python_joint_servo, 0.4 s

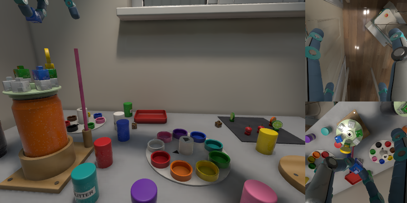R joints 116 36 -82 64 115 -99 90, 516 -92 322, 0 0 -100, 80 -60 0, 12, tips 0 -12 122, 76 0 122, 0 13 122, -76 0 122. L joints 96 71 -52 107 -64 113 -25, 389 267 340, 0 0 -100, 0 -100 0, 126, tips 0 73 123, 73 0 123, 0 -73 123, -73 0 123. Torso joints 395. Base. Head -42 16. Camera 147 -62 234, 71 -64 -28, -67 -74 0
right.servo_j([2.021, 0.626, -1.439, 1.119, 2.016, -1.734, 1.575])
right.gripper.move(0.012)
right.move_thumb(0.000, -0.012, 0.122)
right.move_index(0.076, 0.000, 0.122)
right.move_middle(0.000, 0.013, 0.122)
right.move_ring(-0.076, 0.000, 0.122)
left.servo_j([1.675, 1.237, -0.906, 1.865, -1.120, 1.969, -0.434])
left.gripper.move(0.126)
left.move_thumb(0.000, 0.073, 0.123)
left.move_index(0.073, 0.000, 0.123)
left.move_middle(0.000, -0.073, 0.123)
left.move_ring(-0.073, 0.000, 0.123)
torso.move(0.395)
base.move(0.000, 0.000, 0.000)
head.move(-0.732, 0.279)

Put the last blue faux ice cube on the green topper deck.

right.servo_j([1.921, 0.628, -1.495, 1.249, 1.962, -1.579, 1.620])
right.gripper.move(0.000)
right.move_thumb(0.000, 0.007, 0.110)
right.move_middle(0.000, -0.014, 0.103)
base.move(0.000, 0.000, -0.001)
